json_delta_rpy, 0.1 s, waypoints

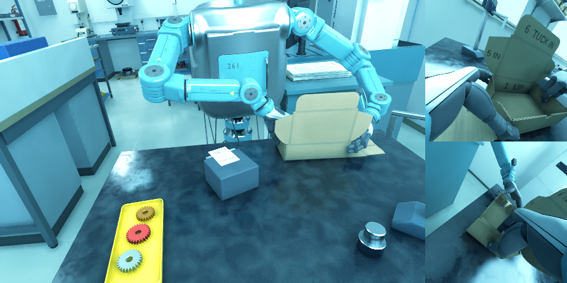R 412 58 43, 0 3 -100, 14 99 3, 2, tips 15 34 124, 16 58 123, 6 45 64. L 439 249 40, -9 -91 -41, -100 10 0, 96, tips 17 20 118, 21 -118 117, 4 -115 121. Base. Camera 1129 -250 477, -87 9 -48, 15 99 -8

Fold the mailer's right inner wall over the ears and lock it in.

{"right": {"position": {"x": -0.6, "y": -2.4, "z": 0.4}, "rotation": {"roll": 13.4, "pitch": -1.8, "yaw": -0.2}, "grip": 0.01, "thumb": {"thumb_x": -0.1, "thumb_y": -2.2, "thumb_z": 0.4}, "index": {"index_x": -0.6, "index_y": 4.9, "index_z": 2.7}, "middle": {"middle_x": 0.1, "middle_y": -2.5, "middle_z": 9.1}}, "left": {"position": {"x": 0.2, "y": 0.6, "z": -0.1}, "rotation": {"roll": 0.0, "pitch": 0.1, "yaw": -0.5}, "thumb": {"thumb_x": -1.1, "thumb_y": -3.7, "thumb_z": 1.1}, "index": {"index_x": -0.8, "index_y": 3.0, "index_z": 1.9}, "middle": {"middle_x": -0.7, "middle_y": 2.9, "middle_z": 0.8}}, "base": {"forward": 0.0, "left": 0.1, "turn_left": 0.0}}
